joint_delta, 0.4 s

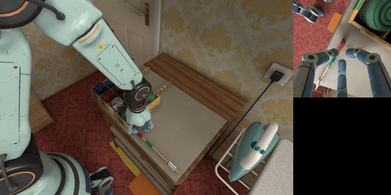R joints -2 13 134 -1 24 -7, 322 11 89, 0 0 -100, 99 16 0, 18, tips 0 -17 147, 15 9 147, -15 9 147. Torso joints 262. Base. Camera 169 -284 684, 35 54 -77, 83 -56 -1

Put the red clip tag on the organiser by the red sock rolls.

R500543502499456496490t500506500i496497500m505497500 B500500500
